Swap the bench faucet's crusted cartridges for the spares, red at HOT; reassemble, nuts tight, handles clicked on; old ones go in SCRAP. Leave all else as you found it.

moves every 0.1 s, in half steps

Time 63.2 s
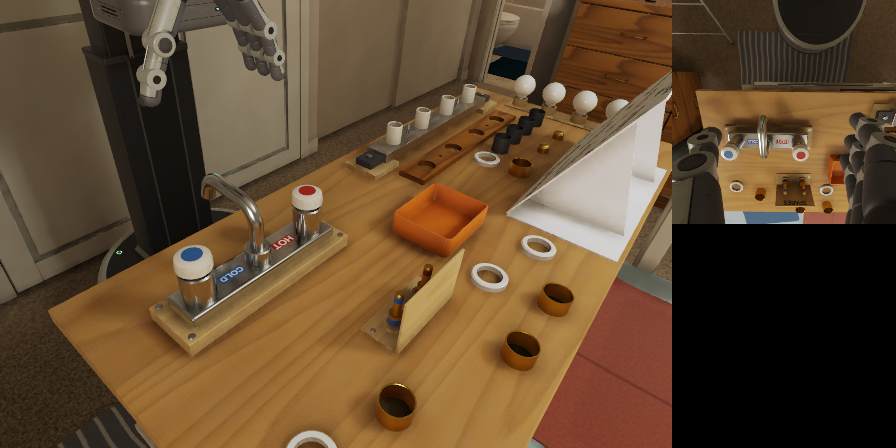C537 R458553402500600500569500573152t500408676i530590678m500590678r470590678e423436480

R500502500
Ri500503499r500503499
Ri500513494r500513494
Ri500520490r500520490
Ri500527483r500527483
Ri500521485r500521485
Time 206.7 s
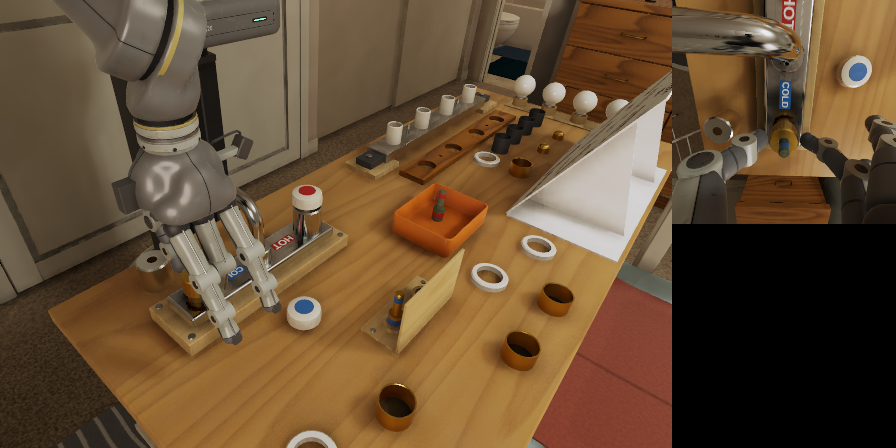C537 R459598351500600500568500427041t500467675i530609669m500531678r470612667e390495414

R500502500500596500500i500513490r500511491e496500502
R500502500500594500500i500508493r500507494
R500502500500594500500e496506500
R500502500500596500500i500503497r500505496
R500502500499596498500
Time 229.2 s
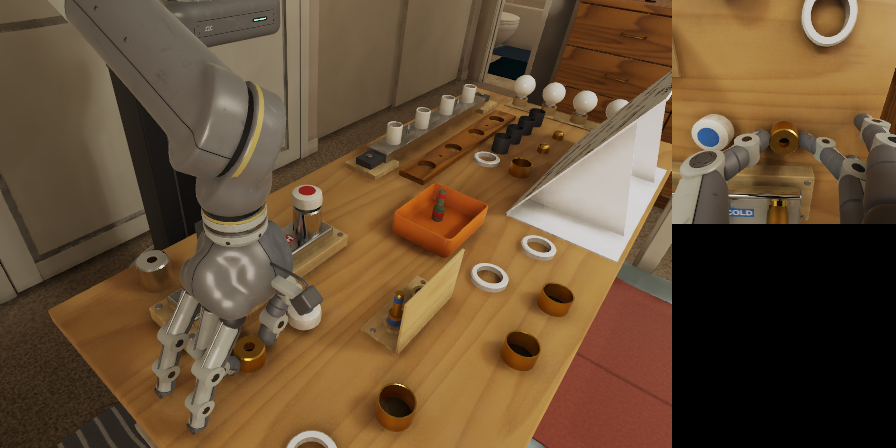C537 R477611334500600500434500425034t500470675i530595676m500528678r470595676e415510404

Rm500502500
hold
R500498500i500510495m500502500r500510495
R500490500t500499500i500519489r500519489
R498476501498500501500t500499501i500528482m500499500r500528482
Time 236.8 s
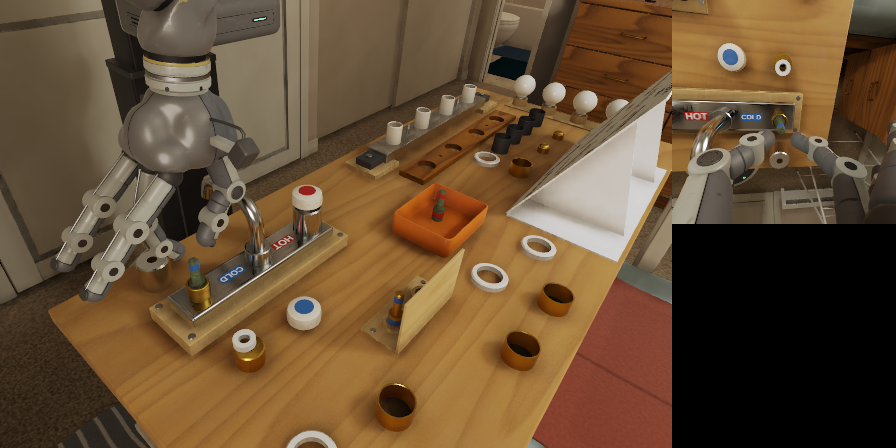C537 R459585351493599491435489425020t500476676i530624658m500520678r470624658e393483417

Ri500501499r500501499
hold
R498504501
R498514501
R498526501
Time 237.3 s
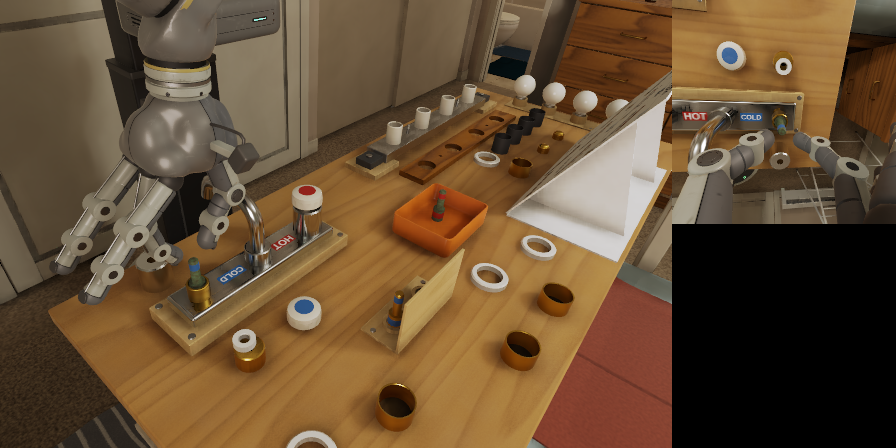C537 R459586352493599492435489425023t500476676i530625657m500522678r470624657e393484417

R500538500
R500544500t500505500m500495500
R500536500e498522492
R500524500t500506500m500494500
R500512500t500506500m500494500
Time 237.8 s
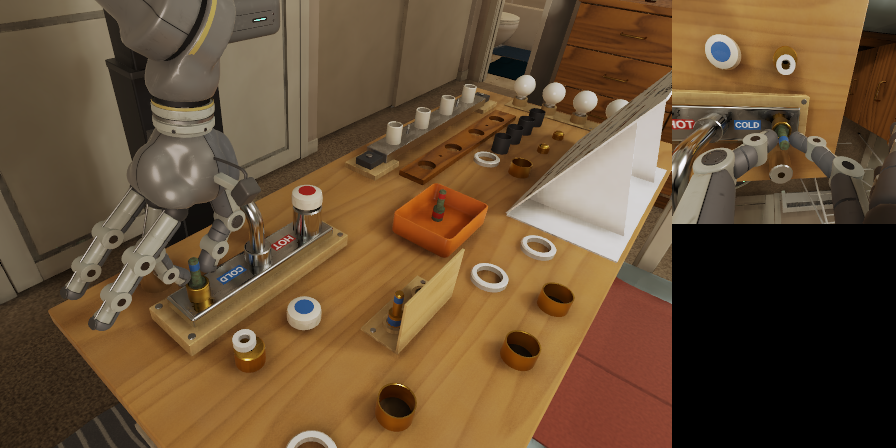C537 R459595351493599492435489425012t500481676i530625657m500516678r470625657e393489415

Rt500505500m500494500
Rt500501500m500494500
Rt500508497i500499501m500488495r500499501
Rt500523489i500494505m500467481r500494505
Rt500536479i500493506m500451464r500493506
Rt500538476i500492506m500448459r500492506
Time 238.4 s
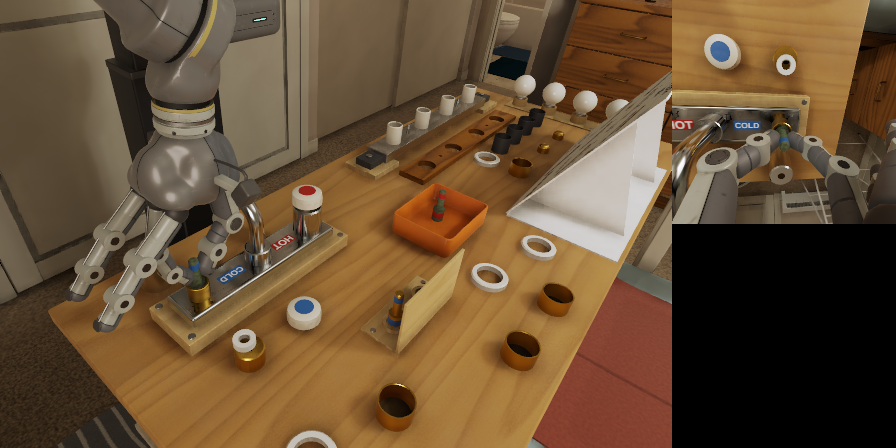C537 R459595351493599492435489425004t500484676i530620661m500512678r470620661e393489415

R500498500t500538477i500492506m500447459r500492506
R500488500i500492506r500492506
R500478500i500492505r500492505
R500468500i500492505r500492505
R500464500i500492505r500492505
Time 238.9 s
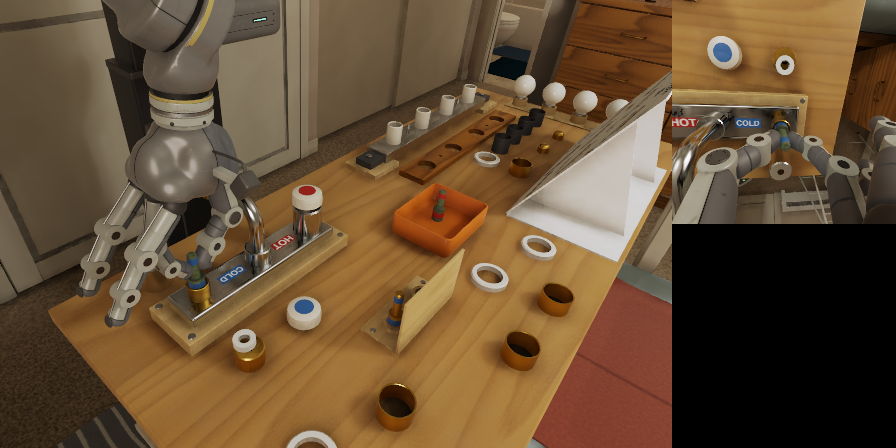C537 R459592351493599492435489425004t500485675i530608669m500512678r470608669e393487416

R501460502i500492505r500492505
R501468502i500492504r500492504
R501488502i500493503r500493503
R500506500i500494503r500495502e497506499
hold
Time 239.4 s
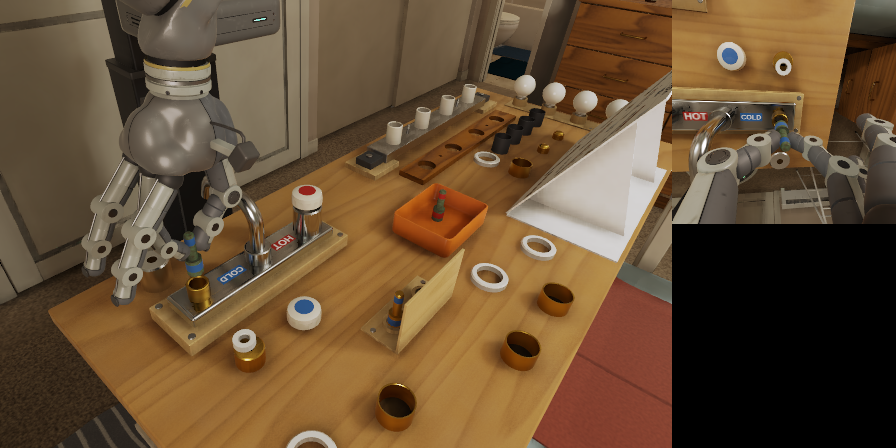C537 R459586351493599491435489425004t500485675i530597675m500512678r470597675e393484417

Rr500498501
R500498500t500535479i500498501m500449462r500498501
R505490502t500531483i500497501m500454469r500497502
R517484507t500526487i500496501m500460476r500496502
R544482523502500499500t500521491m500467482r500496502
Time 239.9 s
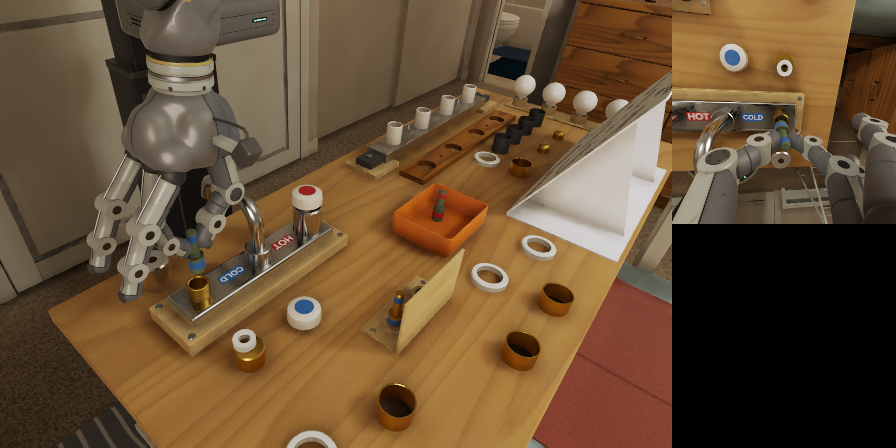C537 R460584352493599491435489425004t500485675i530592677m500512678r470593677e394483417

R572484538502502499500t500516493i500499500m500474487r500498501e531490491
R594490548t500514494i500502500m500477489r500500499e545494487
R603496552502502499500t500513494i500502499m500479490r500502499e555496485
R607500555502502499500t500512495i500502499m500481491e561498484
R606502553502502499500m500482492r500502499e565502484
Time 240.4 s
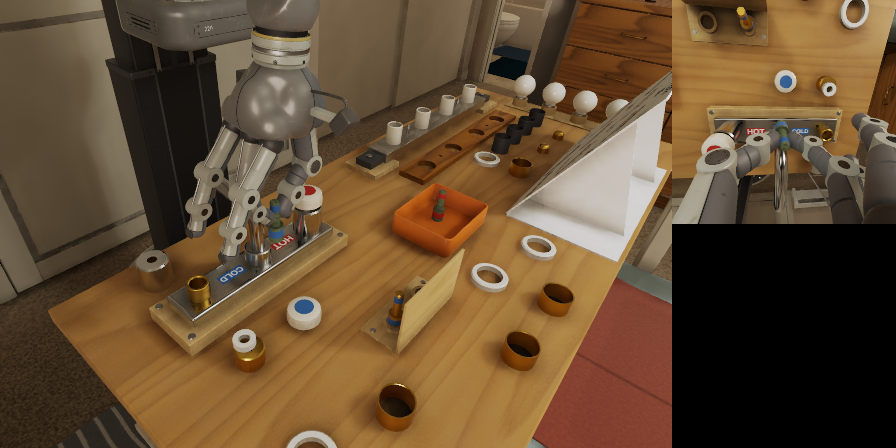C537 R485581365493600493434490426006t500484676i530593677m500513678r470593677e407481414

R606504553501502497500t500511496m500483492e568506485
R606504553501504497500i500501500e571510486
R607506555m500483493r500501500e574512488
R606508553501502497500m500484493e578514491
R606510553501502497500e582514496
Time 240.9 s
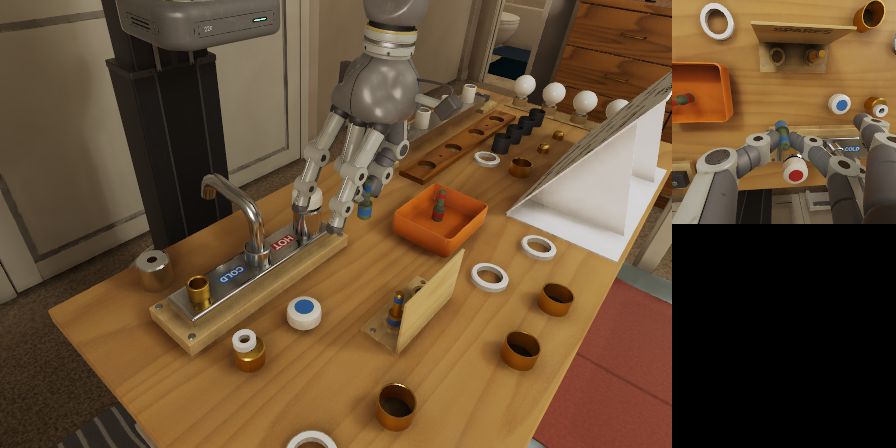C537 R515582381494600494432492427006t500483676i530594676m500513678r470595676e428485410

R604512554501502497500t500510496e584516499
R601512551501502497500e583520502
R597512548501502497500e580520505
R582512540e571518508
R564514531e555516509
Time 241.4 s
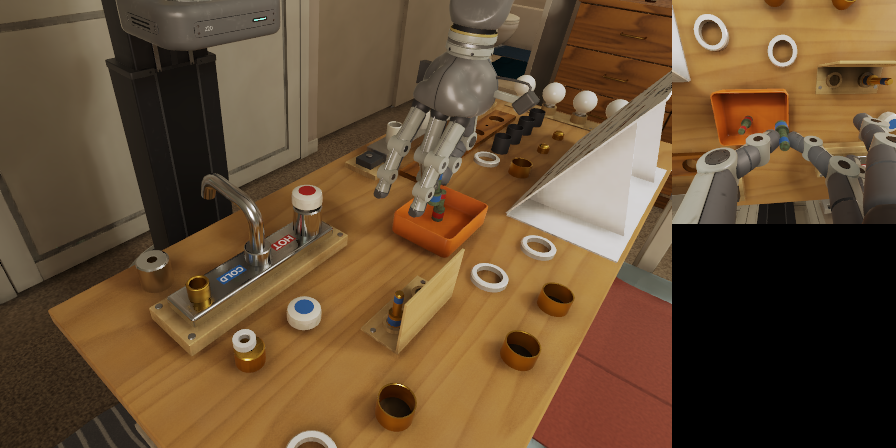C537 R542585395495600495430493429006t500483676i530594677m500513678r470595676e451490412

R542512522e537512507
R522510514e520506504
R509506505500502500500e505502502
hold
hold
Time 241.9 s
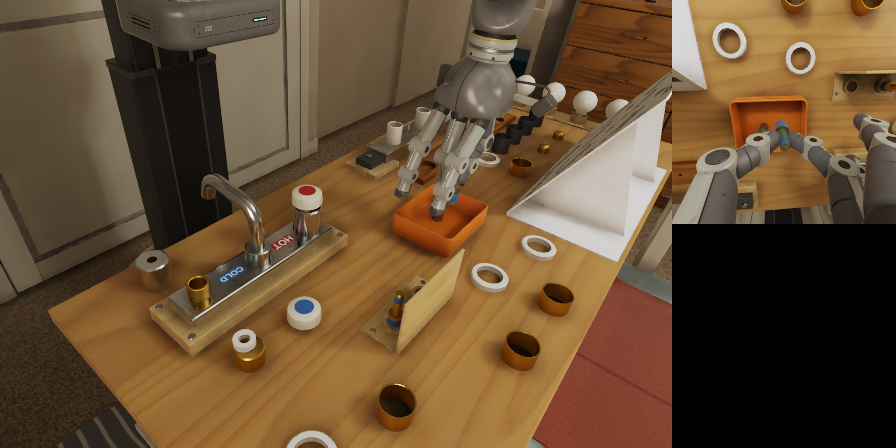C537 R548587398495600495430493429006t500483676i530594677m500513678r470595677e457492413

hold
R500514500
R501528502
R501546502
R500558500
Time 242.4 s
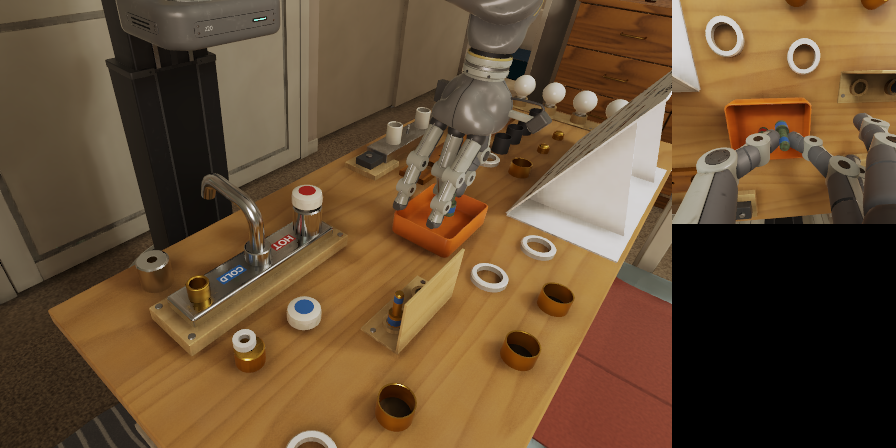C537 R548595398495600496430493429006t500483676i530594677m500513678r470595677e458495412

R500556500e503534492
R500546500
R500532500499500498500
R500520500t500508497m500488495
R500510500t500503499m500496498
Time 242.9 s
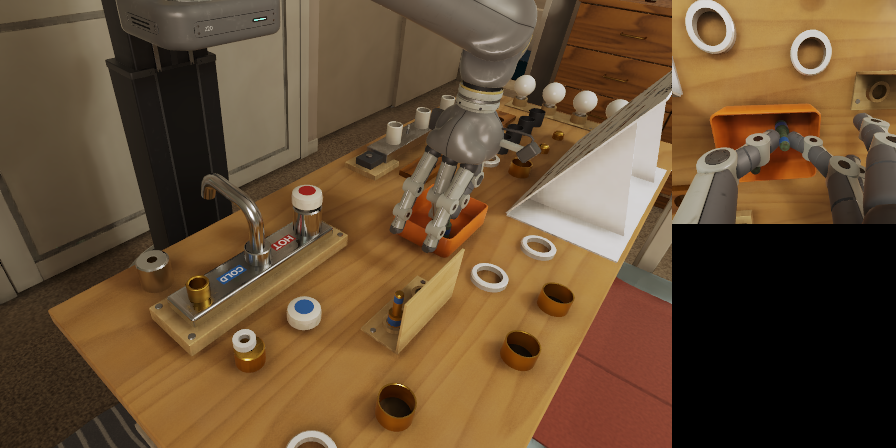C537 R549604398495600495430493429006t500483676i530594677m500513678r470595677e459502411

R500504500500498500500t500499500m500501500
Rt500498500m500502500
Rt500496500m500502500
Rt500496500m500503500
Rt500495500i500515492m500505500r500515492
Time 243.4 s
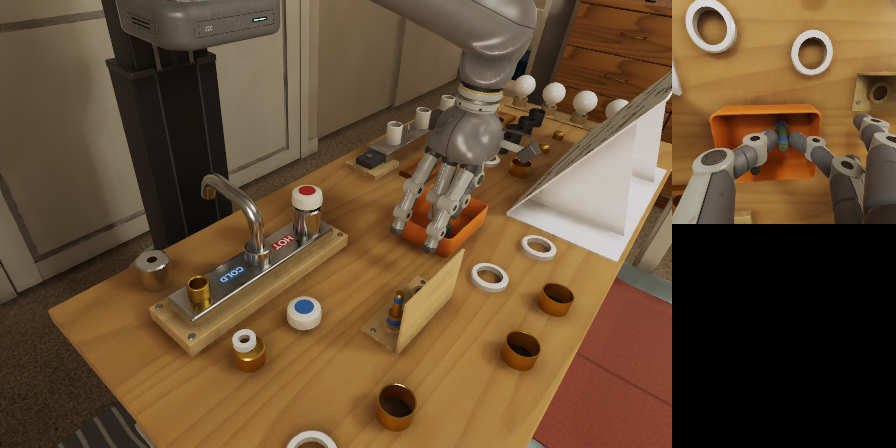C537 R549604398496600495430493429014t500479676i530595676m500517679r470595676e459502411

Rt500497500i500520489m500504500r500517491
R500500500t500499500i500523485r500517490
R500488500i500516489r500515489
R498472501t500498500i500510492m500502500r500513490
R498454501i500506495r500510492
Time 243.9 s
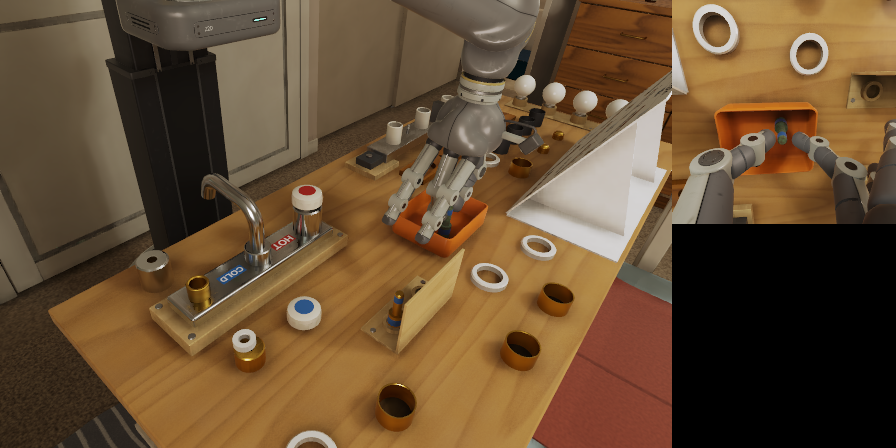C537 R548600398496600495430493429021t500477676i530622659m500521679r470621660e459500411

R497444495
R487450473500498500500e483474502
R472462447i500501499r500501499e471484496
R457474421501498502500e466488494
R447482404501496502500e465494492
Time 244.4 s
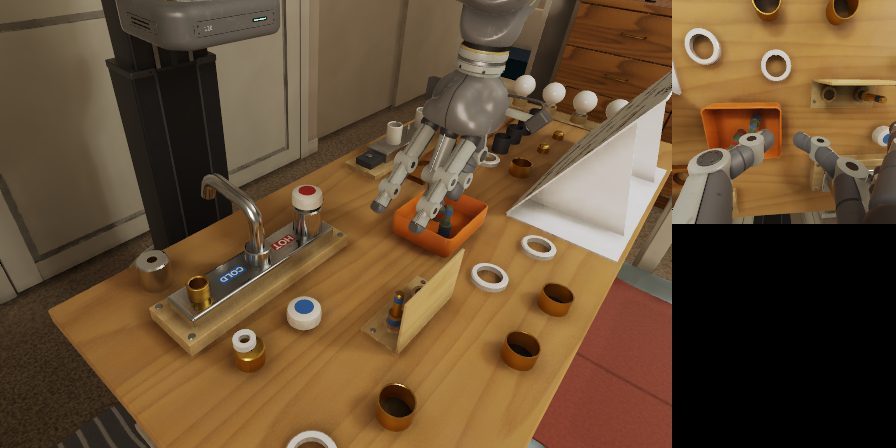C537 R541588384495600495432493427023t500475676i530624657m500522679r470624657e453494411

R443492396500496500500e467500492
R445500396500496500500e473510491
R446506397e480516492
R447512404500498500500e487520491
R456516419e493520495
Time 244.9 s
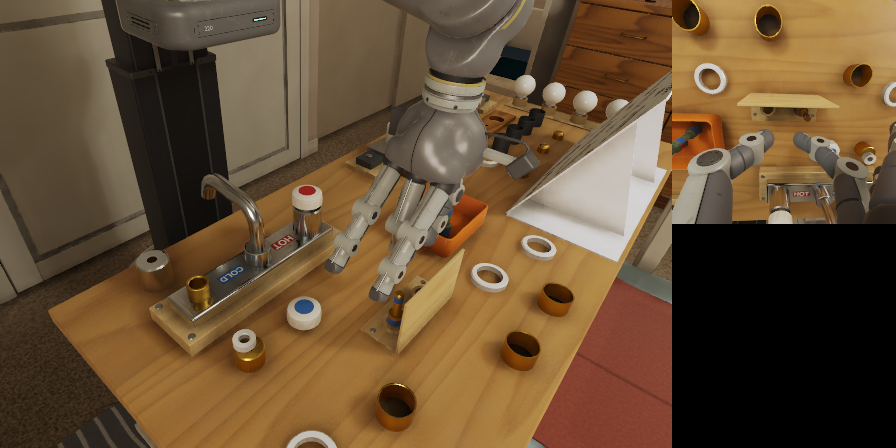C537 R526588356496600496434494425023t500475676i530624657m500522679r470625657e446497408

R466520439498498501500e498518496
R482518462e496518497
R491516482e499510498
R497512493
hold
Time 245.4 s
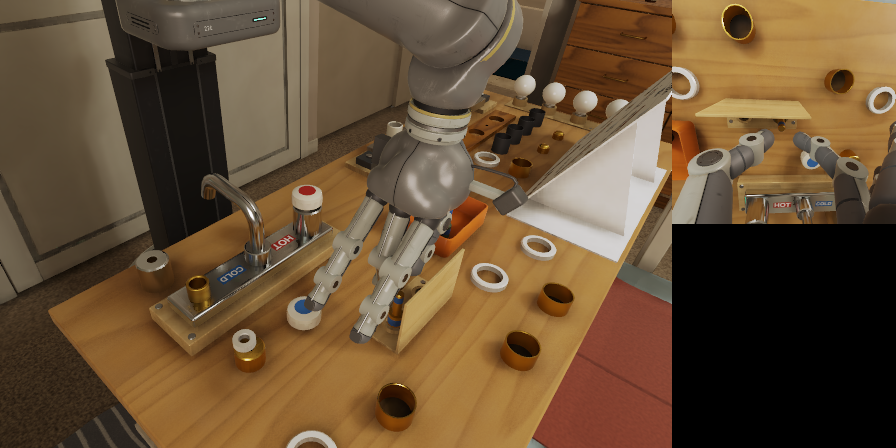C537 R523592349495600495435493425023t500475676i530624657m500522679r470625657e447502407

hold
hold
R501514502
R501530502
R503546501
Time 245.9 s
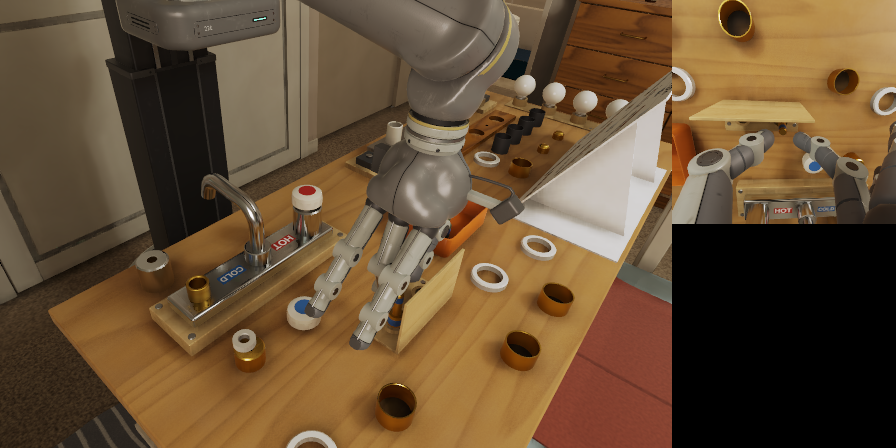C537 R523596349495600495435493425023t500475676i530624657m500522679r470625657e447503407

R502552499t500505500m500495500
R500542500t500506500m500494500
R498526501m500494500
R498512501t500506500m500494500
Rt500506500m500494500
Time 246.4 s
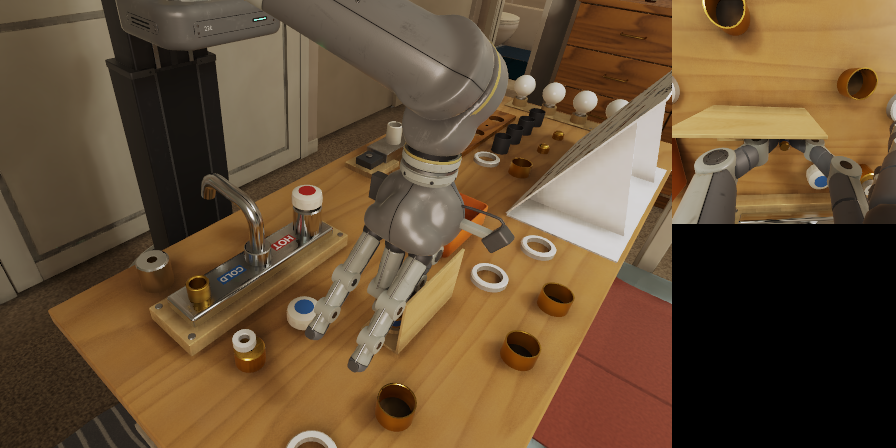C537 R523604349495600495435493425009t500482676i530624657m500515679r470625657e448508406

R500502500t500506500m500493500
Rt500503499i500499501m500494498r500499501
Rt500505497i500495505m500489494r500496504
Rt500509495i500493506m500484491r500493506
Ri500493506r500492507
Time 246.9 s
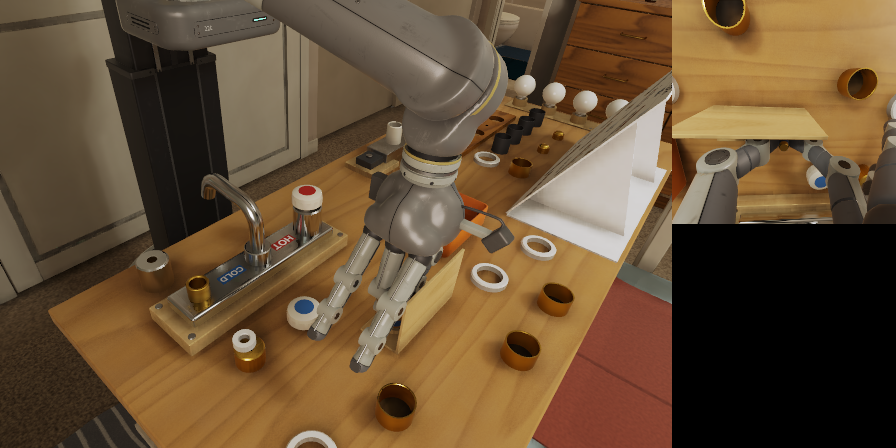C537 R523604349495600495435493425006t500483676i530619662m500513678r470619662e448508406

Rt500511496i500492506m500484494r500490507
R500498500t500510496i500492506r500493505
R500488500i500492506r500494504
R498474501i500492505m500484493r500492505
R491456500e483476502
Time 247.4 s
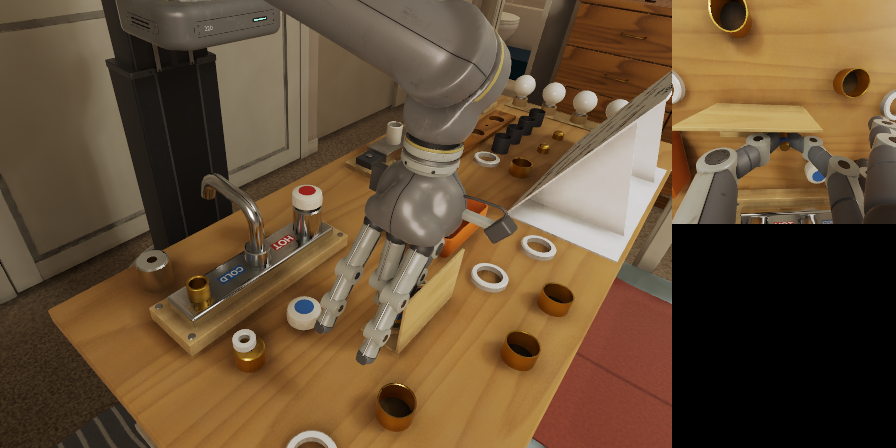C537 R522600349495600495435493425006t500484676i530607671m500513679r470606671e448506407

R479444502
R444444503i500494503r500495502
R409454504
R387468506i500494503r500496502
R381480507i500495503r500494503e390462511
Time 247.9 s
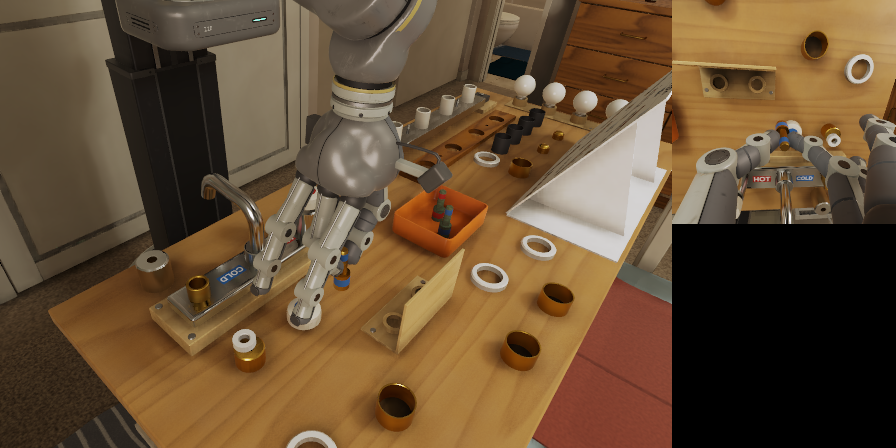C537 R501587350496600494435493425006t500484676i530600674m500513678r470600674e429493407

R381488507e392472517
R379494508e400474522
R384498508
R389500505
R404504504
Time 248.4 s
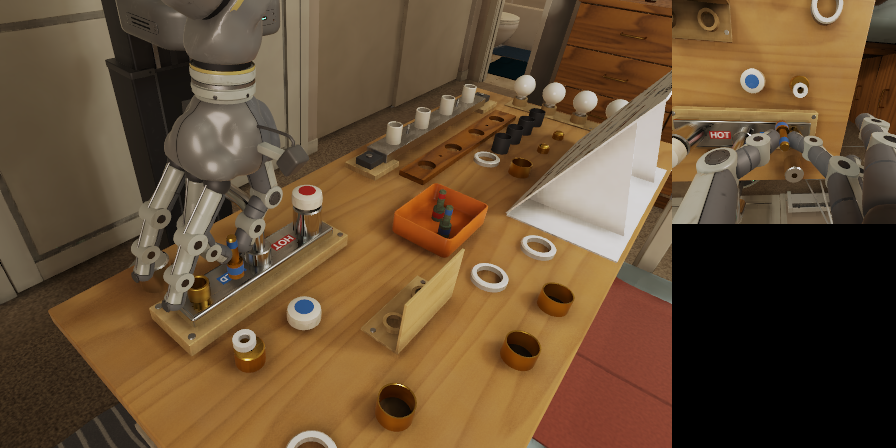C537 R468585351496600494435493425006t500484676i530597676m500513678r470595676e401486413

R425506505e446494522
R453510503
R474510501
R489506501
hold
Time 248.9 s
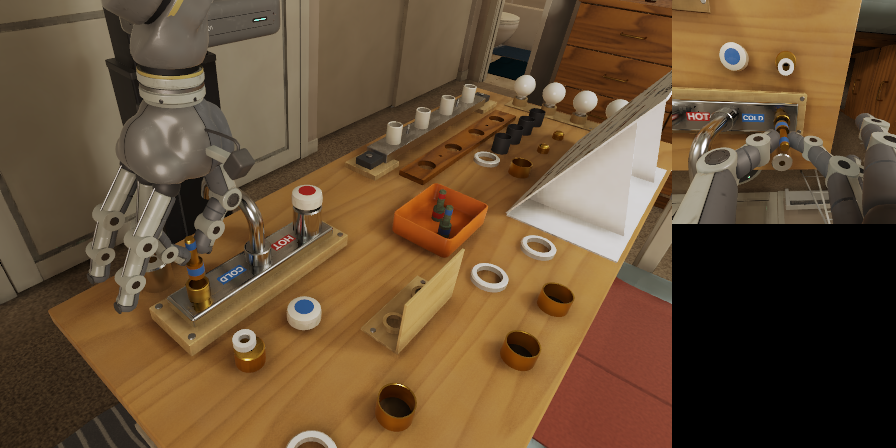C537 R459587351496600495435493425006t500484676i530597676m500513678r470595676e392486417

hold
hold
R501512502
R501520502
R500522500
R500518500
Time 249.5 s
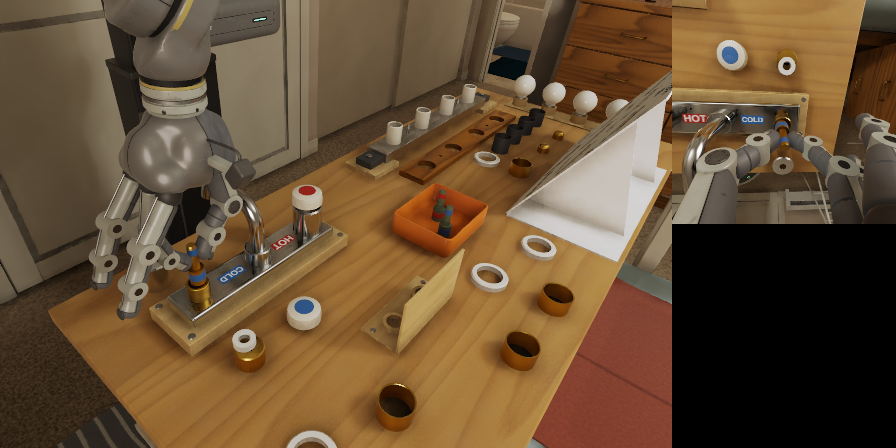C537 R459590352495600495435493425006t500484676i530597676m500513678r470595676e392487416

R498510501
hold
R500506500
hold
Rt500513495i500502498m500478490r500502499
R501508502498500501500t500525488i500504497m500462477r500505497
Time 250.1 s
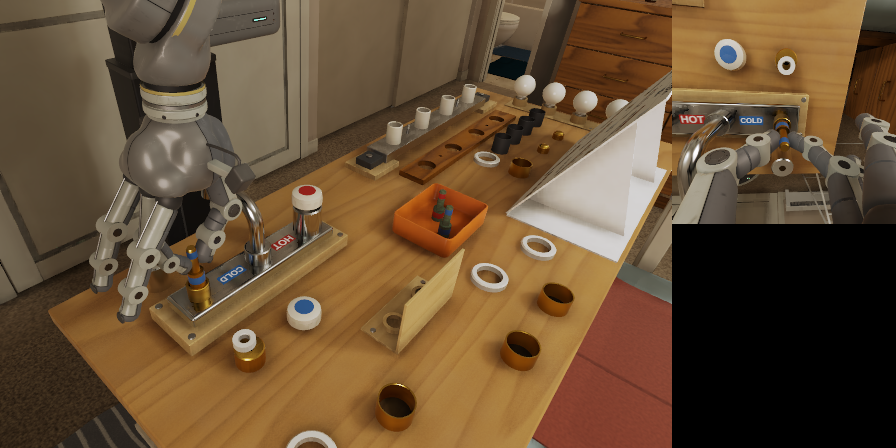C537 R459591352495600495435493425006t500484675i530597676m500513678r470595676e392487416

R502512504496500502500t500536478i500503498m500447460
R500516504495500504500t500537477i500499500m500446458r500501499
R502520504495500504500t500536478i500497502r500498501
R502526504497500504500i500496502m500445458r500497502
R501534502497500504500t500535479r500497502
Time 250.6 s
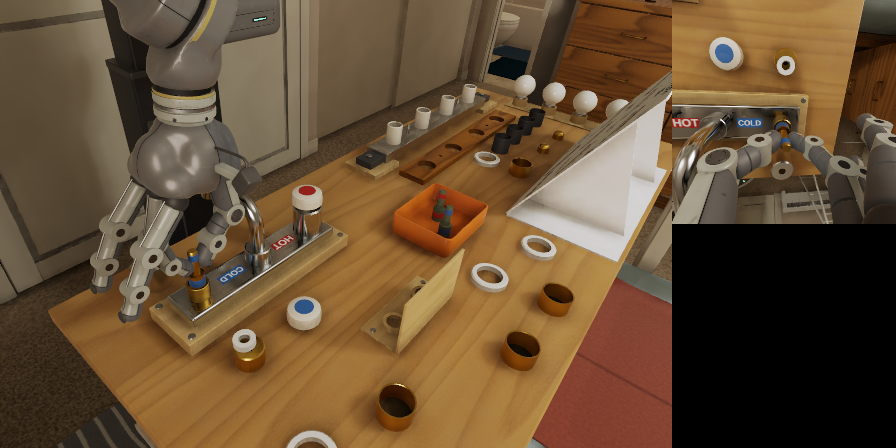C537 R459593352492599490435488425004t500486674i530597675m500513678r470597675e393487416

R501538502
R499534503
R499524503e496516495
hold
hold
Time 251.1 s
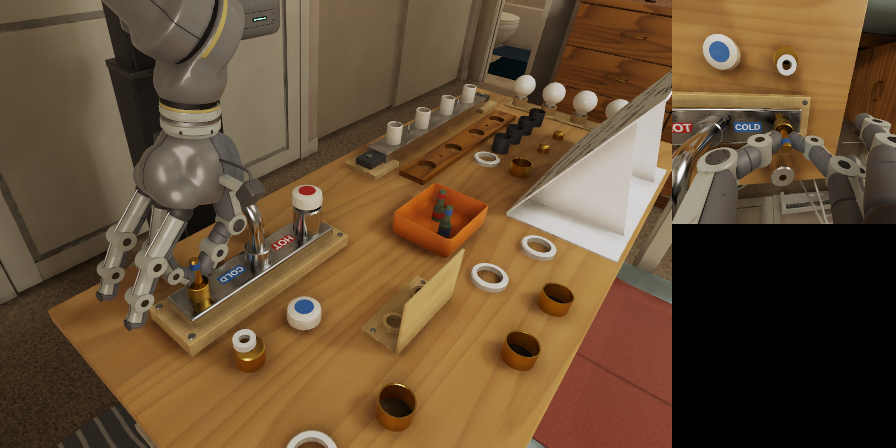C537 R459596352492599489435486425003t500487674i530596676m500514678r470595676e394489415

R499512503t500527486i500499500m500455472r500499500
R500502500504498498500t500510496m500483493r500499500
R500502500t500499500i500501500m500500501r500501500
R500502500504500498500t500498500i500501500m500501500r500501500
R500504500504500498500t500497499m500502499
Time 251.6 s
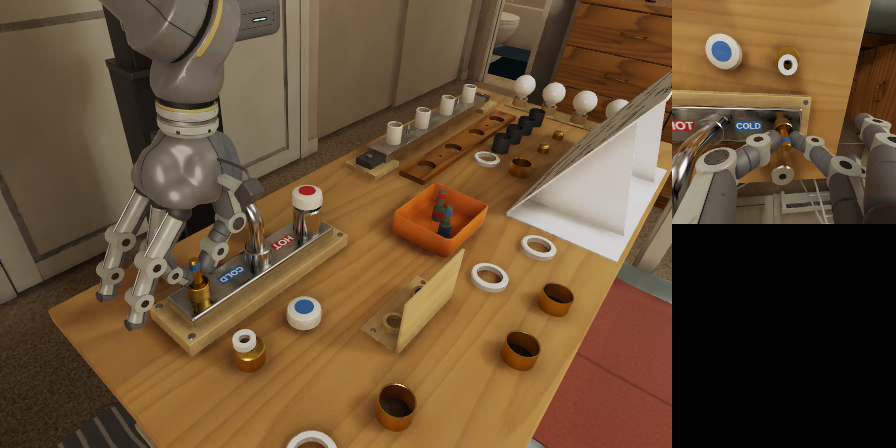C537 R459596352493599491435488425008t500484674i530596676m500516679r470596676e393489415

R500502500503500496500t500497500m500503499
R500486500503500496500t500492500i500514492m500507499r500514492
R500470500504502498500t500493501i500517491m500506500r500517490
R500456500504502498500t500487501i500519488m500511500r500518489
R504450498503500496500t500491501i500515489m500508500r500515489e496478511
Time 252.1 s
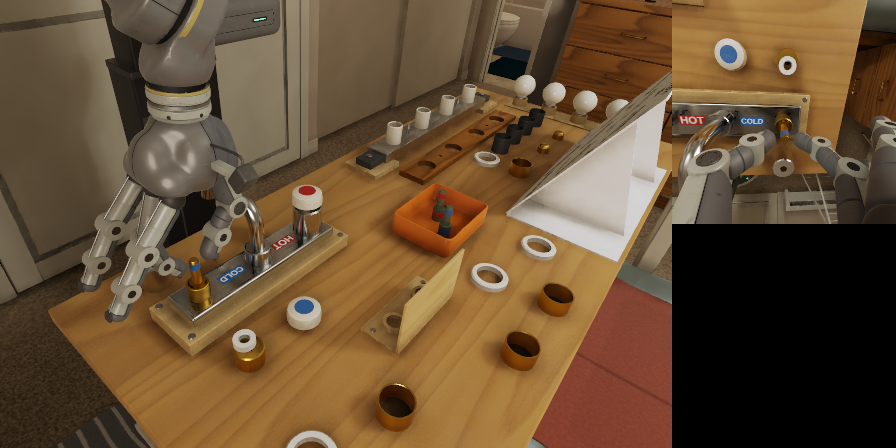C537 R459590352495600494434492425025t500475675i530612667m500524678r470611667e393486416

R514464484t500493501i500511491r500512491e511492499
R531488467504500498500i500508494r500508493e533512482
R552516448r500505496e559534465
R562536436502498499500i500502498
R555548444
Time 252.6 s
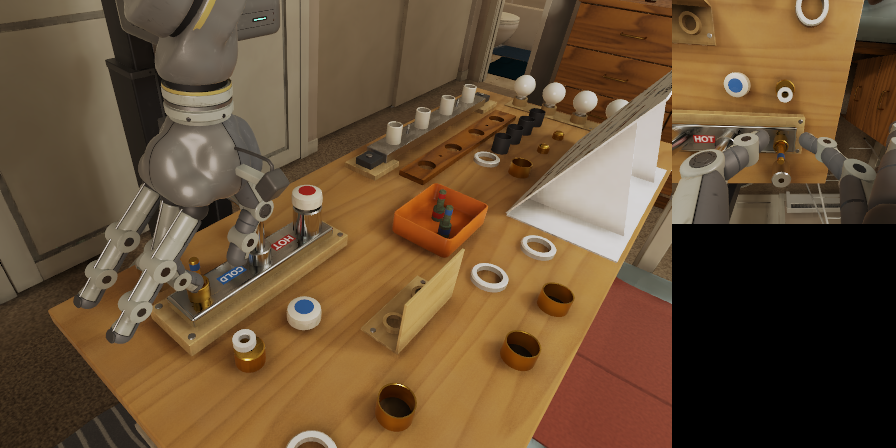C537 R470588341497600497435496424037t500469676i530624658m500530678r470625657e404492410

R542550458
R522542476
R508530489
Rt500499500
R500504500
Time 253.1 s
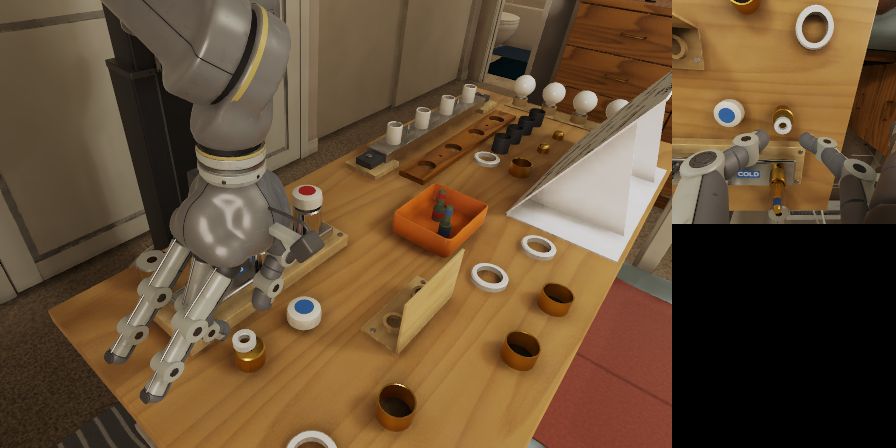C537 R476597335497600497435496424037t500469676i530624657m500530678r470625657e413499406

R500502500
hold
R500504500
R500514500
R500528500e498518496
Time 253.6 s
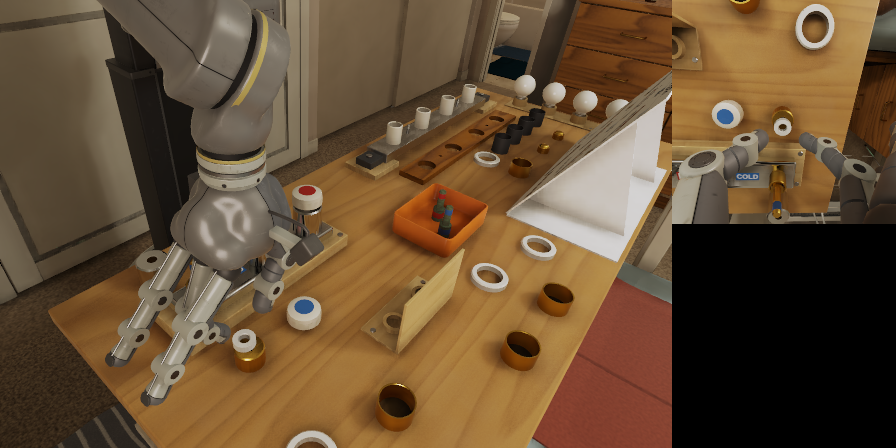C537 R476599335497600496435495424038t500468676i530624657m500530678r470625657e413500406

R499540498e497528495
R500548500t500504500m500496500
R500538500t500511500m500489500
R500524500t500503499i500499501m500496499r500499501
R500512500t500502500i500501500m500498500r500500499
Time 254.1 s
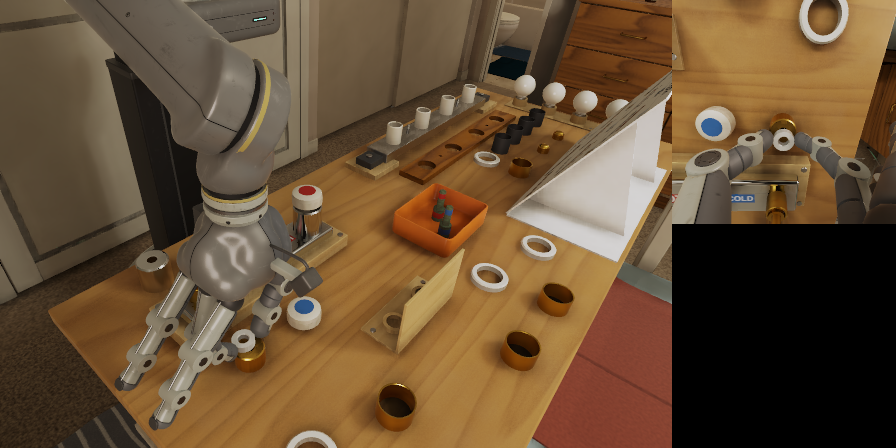C537 R476608335497600496435495424026t500474675i530624657m500523678r470624657e413506405

Rt500501500m500498500
Rt500505499i500497503m500492498r500499501
Rt500505499i500493506r500499501
Ri500493506r500498502
Rt500506499i500493506m500493498r500495504
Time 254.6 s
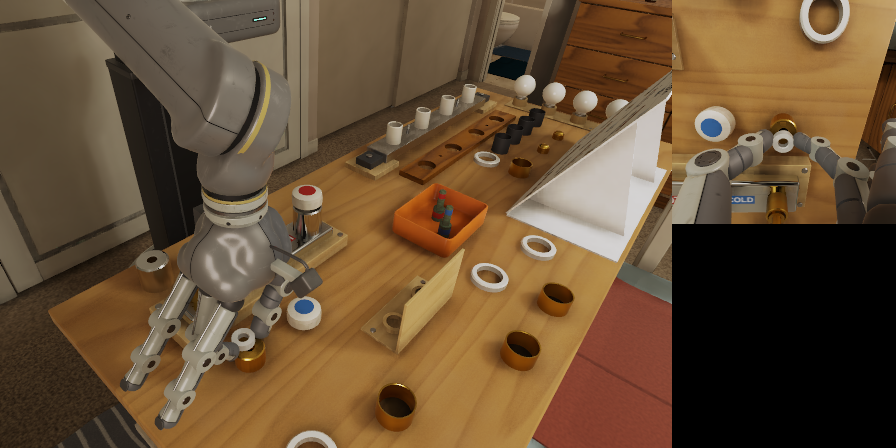C537 R476608335497600496435495424023t500475675i530619662m500521677r470620661e413506405

Rt500504499i500492506m500495499r500493505
Rr500495504
R500500500
R500492500i500496502r500501499
R500480500t500504499i500496503
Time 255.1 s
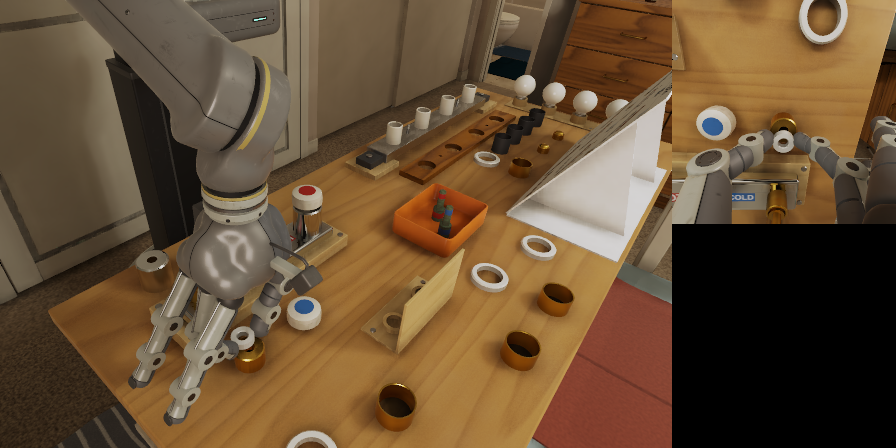C537 R476606335497600496435495424023t500475676i530610669m500521678r470612668e413506405

R497458504i500495503
R491438509r500498501
R477424522i500499501m500494498r500496502e465446519
R464420535502500499500t500504499i500498501m500493498r500496503e447440528
R453430545i500498501r500495503e441438535
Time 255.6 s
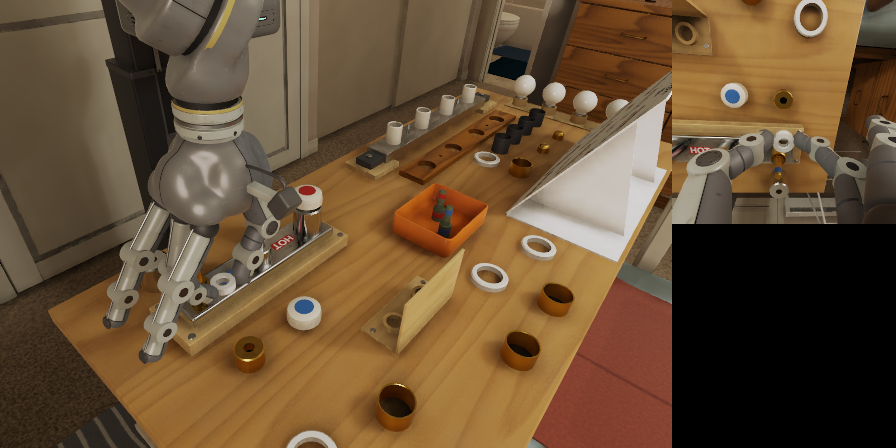C537 R469587341498600496435495424022t500475676i530605672m500521678r470608670e405493410

R450444549t500505498i500499500m500492497r500495503e441444538
R456460546t500507498i500497502m500491497e448456534
R462476536i500495502m500489497r500495502e460468528
R475492526t500508497m500488496r500495502e476482519
R485502514t500507498i500496502m500489497r500495503
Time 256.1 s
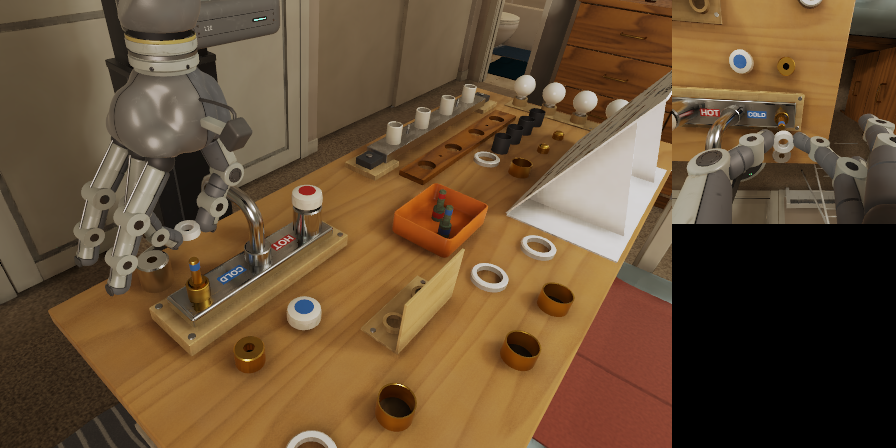C537 R459579351498600496435496424021t500476675i530599674m500521678r470600674e392482418

R494504505t500506498i500495502m500491497r500494503
Rt500503499i500497501m500495498r500496502
Ri500501499r500501499
Ri500504498r500504498
R500504500i500505498r500505497
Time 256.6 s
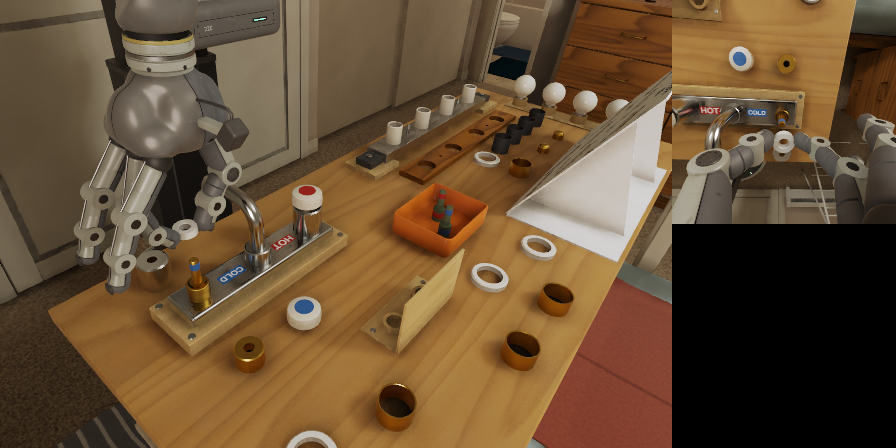C537 R459579351497600497435496424022t500476675i530599674m500521678r470599674e392482418

R503514501
R504526500
R504538498
R501544497
R502538499
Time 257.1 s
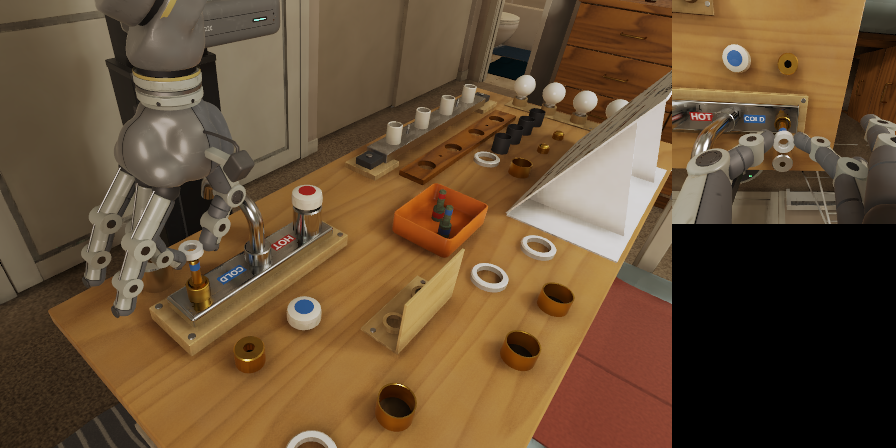C537 R459588351497600497435496424022t500476675i530602673m500521678r470601673e393486416

R501528502i500501499r500501500e496516495
R501526502e494516496
R500530500e497516495
R500534500
R500536500
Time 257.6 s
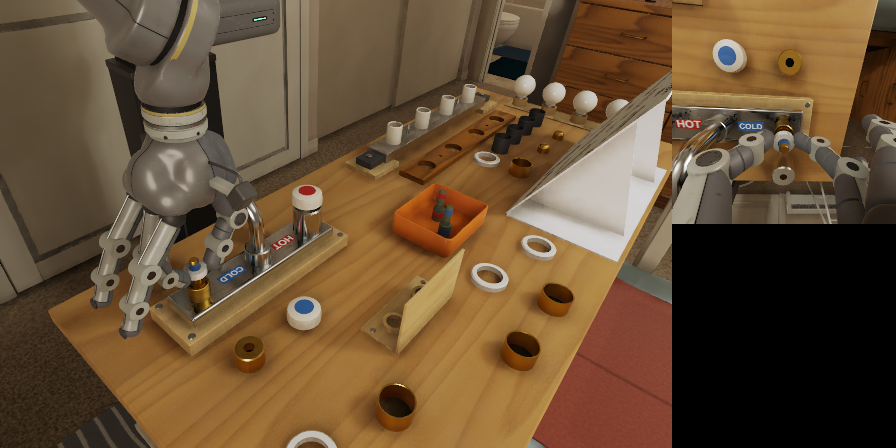C537 R460596351497600497435496424022t500476675i530602672m500521678r470602673e392491414

R500528500
R500518500
R500510500
Rt500504499m500494498
Rt500505499i500497502m500492498r500498501
Rt500506498i500495503m500491497r500496502
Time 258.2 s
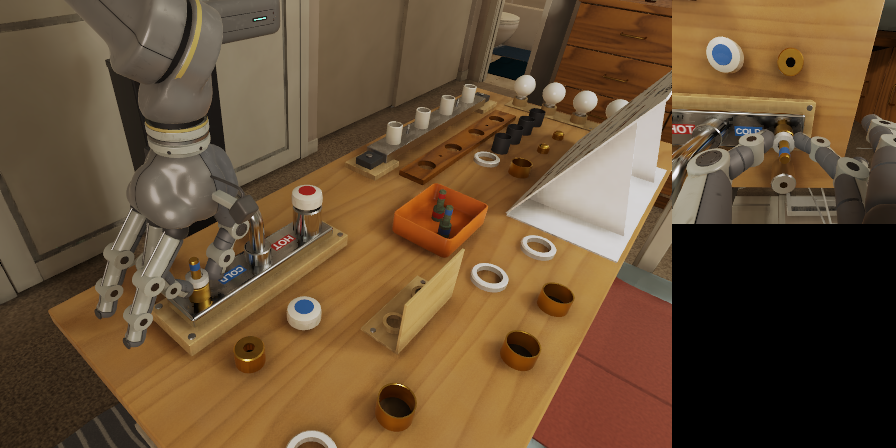C537 R460599351497600497435496424021t500476675i530602673m500521677r470602673e393493413

Rt500505499i500496502m500493498
Rt500501500i500501499m500498500r500501500
R498504501502498499500t500499500i500504498m500501500r500503499
Rt500497500m500502500
R498502501t500496500i500502499m500503500r500501499
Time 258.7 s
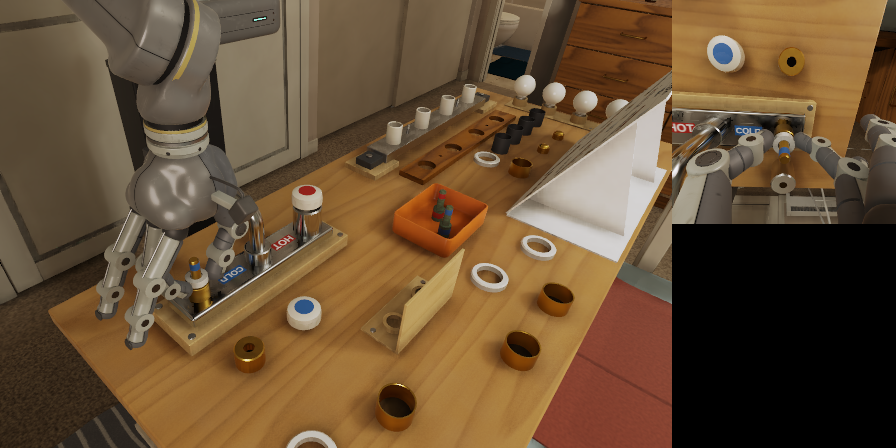C537 R460599351498600497436497423023t500475675i530601673m500522678r470602673e393493413

R500490500t500495500m500504500
R500474500501500497500t500495500i500511493m500506500r500511493
R500454500501498497500i500515490r500516489e494478510
R500442500502492499500t500496500i500517488m500505500r500516489e497472512
R504448498502488499500t500493500m500507500r500512491e503474510
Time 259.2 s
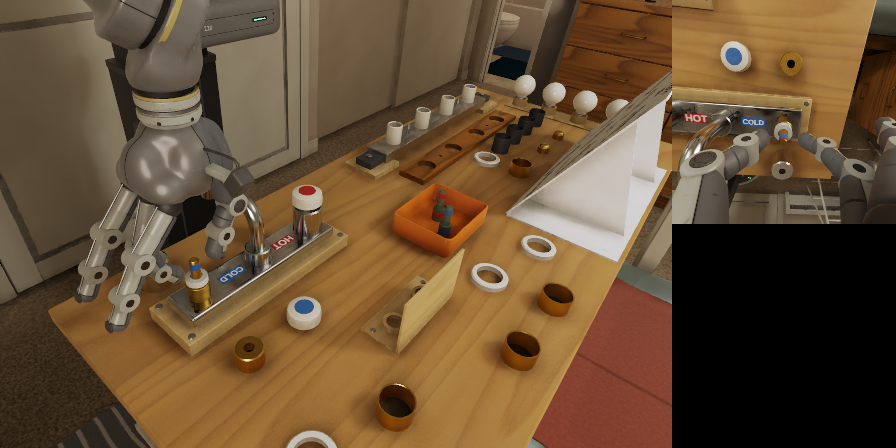C537 R460589351499600498438498422037t500469676i530616664m500529678r470616664e392489416

R509464491502484499500i500507495r500508494
R527486473502478499500i500505496
R545506456503470501500r500502498
R558526445503462501500e570542461
R561540442500458500500r500501499
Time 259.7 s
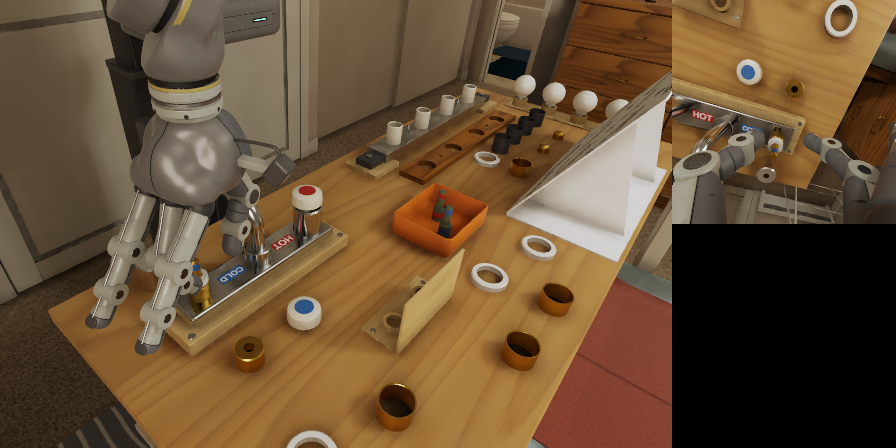C537 R469587342500600500460500408048t500463676i530624657m500535678r470622659e403492411

R548546452499466498500r500504497
R533544468497476499500
R516536483498484501500r500502498
R505524493498492501500
R501514497
